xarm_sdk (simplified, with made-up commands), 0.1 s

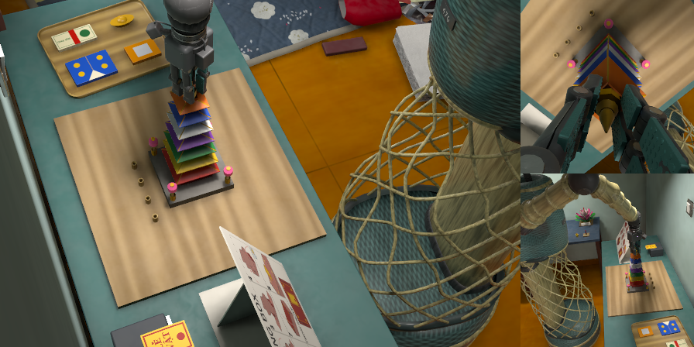R 667 -72 319, 1 1 -100, -79 -62 -1, 23. Camera 821 884 1478, -18 -52 -83, -97 22 7
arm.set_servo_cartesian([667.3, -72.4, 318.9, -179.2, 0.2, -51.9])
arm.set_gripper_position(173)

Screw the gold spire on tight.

arm.set_servo_cartesian([667.6, -72.7, 317.9, -179.3, 0.5, -77.5])
arm.set_gripper_position(144)
